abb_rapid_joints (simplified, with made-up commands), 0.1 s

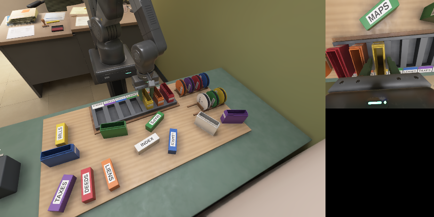R joints -20 39 107 0 35 19, 449 73 76, -1 0 -100, 2 -100 0, 43. Torso joints 459. Base. Camera 942 -89 575, -59 31 -75, 42 91 4
MoveAbsJ [-20.1,38.7,107.1,0.2,34.5,18.6], v10, fine, tool0;
g_MoveTo 43.0;
Set_torso [458.7];
Set_base [0.0,0.0,0.0];

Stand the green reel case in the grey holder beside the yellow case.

MoveAbsJ [-19.8,35.2,106.4,0.2,38.7,16.4], v200, fine, tool0;
Set_base [0.0,-0.2,0.0];
